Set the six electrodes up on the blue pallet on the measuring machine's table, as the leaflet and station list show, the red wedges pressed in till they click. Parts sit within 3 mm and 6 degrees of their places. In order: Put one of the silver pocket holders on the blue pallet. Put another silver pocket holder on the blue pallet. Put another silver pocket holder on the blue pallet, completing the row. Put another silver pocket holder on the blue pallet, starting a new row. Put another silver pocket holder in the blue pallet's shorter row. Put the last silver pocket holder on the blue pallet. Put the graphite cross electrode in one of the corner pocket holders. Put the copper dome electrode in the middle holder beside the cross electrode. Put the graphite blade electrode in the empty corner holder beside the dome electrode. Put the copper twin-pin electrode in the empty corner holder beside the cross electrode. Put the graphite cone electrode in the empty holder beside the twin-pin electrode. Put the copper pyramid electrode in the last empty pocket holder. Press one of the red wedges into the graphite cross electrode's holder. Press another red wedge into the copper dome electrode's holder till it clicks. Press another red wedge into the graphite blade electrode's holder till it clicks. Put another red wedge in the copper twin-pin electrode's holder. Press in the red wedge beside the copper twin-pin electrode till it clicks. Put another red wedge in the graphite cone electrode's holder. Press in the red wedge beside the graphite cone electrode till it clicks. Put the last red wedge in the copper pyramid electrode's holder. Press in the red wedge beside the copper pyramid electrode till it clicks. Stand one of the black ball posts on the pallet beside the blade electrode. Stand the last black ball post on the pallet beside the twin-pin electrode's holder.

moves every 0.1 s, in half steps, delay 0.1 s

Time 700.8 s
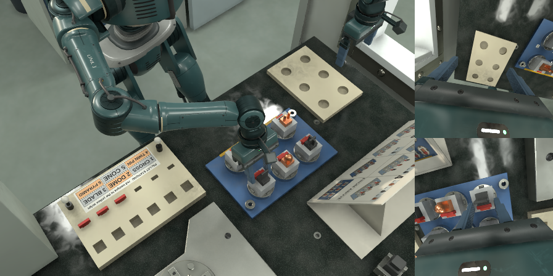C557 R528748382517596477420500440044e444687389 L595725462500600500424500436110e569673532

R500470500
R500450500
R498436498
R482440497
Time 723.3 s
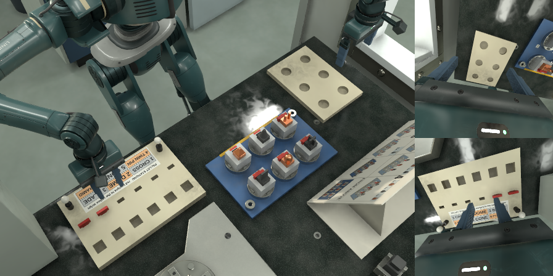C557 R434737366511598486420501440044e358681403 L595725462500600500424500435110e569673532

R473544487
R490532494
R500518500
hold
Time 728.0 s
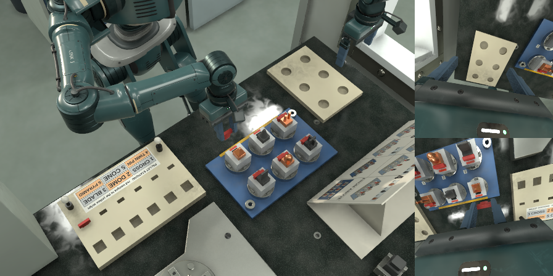C557 R510730404510599486420499440031e431677384 L595725462500600500424500435110e569673532

R596508548
R578524539
R555538528
R527536513
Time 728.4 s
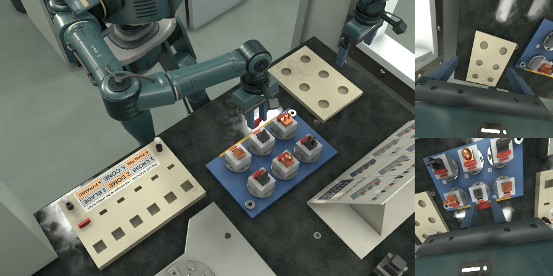C557 R528733413510599486420499440031e451679393 L595725462500600500424500435110e569673532

R508528504
R500516498
hold
hold
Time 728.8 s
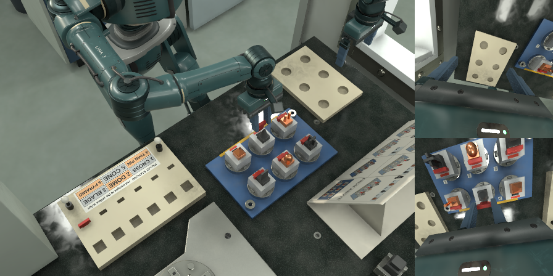C557 R530738414510598486420500440031e454682395 L595725462500600500424500436110e569673532

hold
R498512500
R498526502
R498536502
R500538502
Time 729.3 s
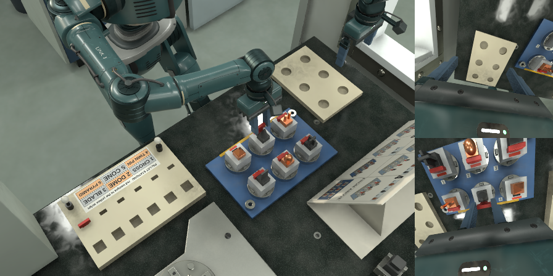C557 R530742414510598486420500440031e454683395 L595725462500600500424500435110e569673532

R500534500
R500526500500498500513
hold
hold
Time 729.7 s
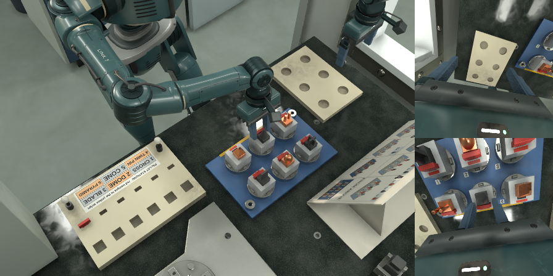C557 R530748414510599486420500439041e454686395 L595725462500600500424500435110e569673532

R500500500
hold
R496492504
R494484508
R494482508
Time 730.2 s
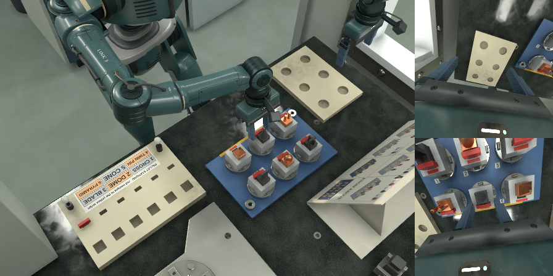C557 R530747415510598486421500439044e454687395 L595725462500600500424500435110e569673532

R494486506500502500500
hold
R500498502
hold
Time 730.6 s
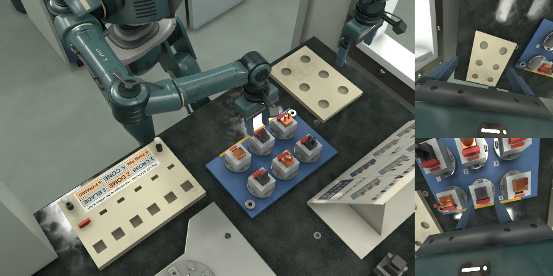C557 R529745416510598486420500440044e453685394 L595725462500600500424500435110e569673532

R500500502500500500470
R500500500
hold
hold
